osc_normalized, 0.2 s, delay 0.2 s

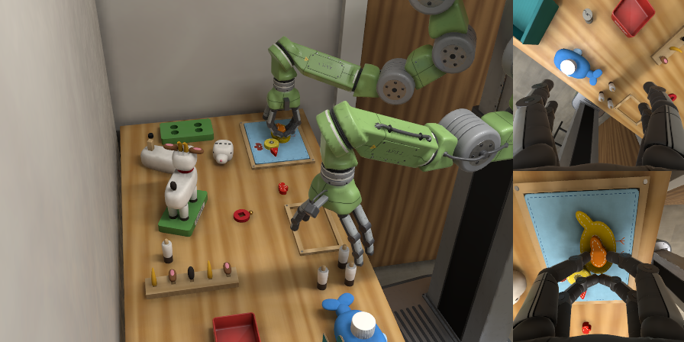R 366 -409 42, 0 0 -100, -99 16 0, 19, tips 19 -17 146, 18 18 146, -18 6 142, -18 -6 142. L 513 241 251, -1 0 -100, 53 -85 -1, 126, tips 18 74 147, 18 -74 147, -18 -74 147, -18 74 147. Base. Camera 938 1045 1115, -25 -75 -62, -95 32 0

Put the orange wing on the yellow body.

[-0.001, 0.001, -0.002, 0.000, 0.000, 0.000, 0.64, 0.000, -0.025, 0.006, 0.000, 0.020, 0.007, 0.000, 0.010, 0.004, 0.000, -0.010, 0.004, -0.001, 0.002, 0.000, 0.000, 0.000, 0.000, -1.00, 0.000, 0.000, 0.000, 0.000, 0.000, 0.000, 0.000, 0.000, 0.000, 0.000, 0.000, 0.000, 0.000, 0.000, 0.000]
